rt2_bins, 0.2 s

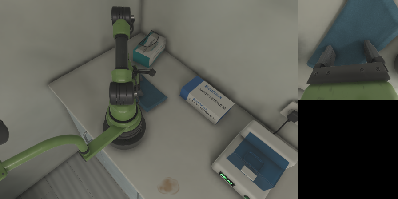R 124 -191 25, -24 -28 -93, -76 65 0, 80. Camera -308 221 809, 36 -42 -83, -69 -72 6

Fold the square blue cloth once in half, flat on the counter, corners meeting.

0 128 128 140 128 128 128 39
